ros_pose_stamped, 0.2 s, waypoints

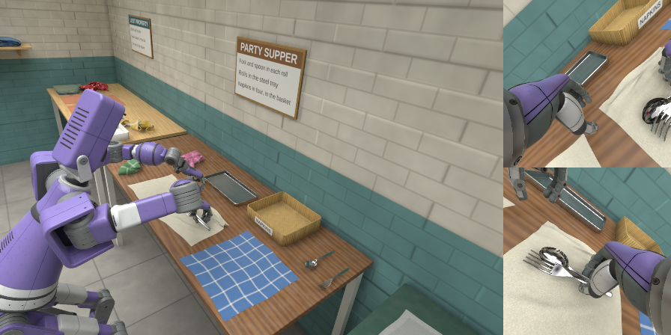R 575 -12 18, 0 1 -100, 100 1 0, 17, tips 15 31 124, 21 63 126, 4 63 125, -13 63 122. L 647 164 72, 0 1 -100, -97 25 0, 42, tips 15 -18 125, 24 -75 125, 6 -75 125, -10 -40 66. Base. Camera -7 -1060 937, 57 68 -46, 79 -61 7
right_pose: {position: {x: 0.5754, y: -0.0115, z: 0.0178}, orientation: {x: -0.704, y: -0.710, z: -0.001, w: 0.003}}
right_gripper: {position: 0.0169}
right_thumb: {thumb_x: 0.0151, thumb_y: 0.0309, thumb_z: 0.1243}
right_index: {index_x: 0.0208, index_y: 0.0630, index_z: 0.1256}
right_middle: {middle_x: 0.0042, middle_y: 0.0627, middle_z: 0.1252}
right_ring: {ring_x: -0.0128, ring_y: 0.0634, ring_z: 0.1217}
left_pose: {position: {x: 0.6467, y: 0.1637, z: 0.0718}, orientation: {x: -0.613, y: 0.790, z: 0.004, w: 0.004}}
left_gripper: {position: 0.0424}
left_thumb: {thumb_x: 0.0151, thumb_y: -0.0179, thumb_z: 0.1246}
left_index: {index_x: 0.0241, index_y: -0.0755, index_z: 0.1253}
left_middle: {middle_x: 0.0060, middle_y: -0.0751, middle_z: 0.1250}
left_ring: {ring_x: -0.0101, ring_y: -0.0401, ring_z: 0.0660}
base: {forward: 0.0000, left: 0.0000, turn_left: 0.000}

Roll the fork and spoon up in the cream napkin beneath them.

right_pose: {position: {x: 0.5814, y: -0.0114, z: 0.0178}, orientation: {x: -0.701, y: -0.713, z: -0.001, w: 0.003}}
right_gripper: {position: 0.0164}
right_thumb: {thumb_x: 0.0152, thumb_y: 0.0311, thumb_z: 0.1243}
right_index: {index_x: 0.0208, index_y: 0.0632, index_z: 0.1256}
right_middle: {middle_x: 0.0042, middle_y: 0.0623, middle_z: 0.1255}
left_pose: {position: {x: 0.6465, y: 0.1638, z: 0.0718}, orientation: {x: -0.613, y: 0.790, z: 0.004, w: 0.004}}
left_gripper: {position: 0.0427}
left_thumb: {thumb_x: 0.0152, thumb_y: -0.0180, thumb_z: 0.1246}
left_index: {index_x: 0.0242, index_y: -0.0753, index_z: 0.1254}
left_middle: {middle_x: 0.0060, middle_y: -0.0750, middle_z: 0.1250}
left_ring: {ring_x: -0.0101, ring_y: -0.0401, ring_z: 0.0661}
base: {forward: 0.0001, left: 0.0000, turn_left: 0.000}
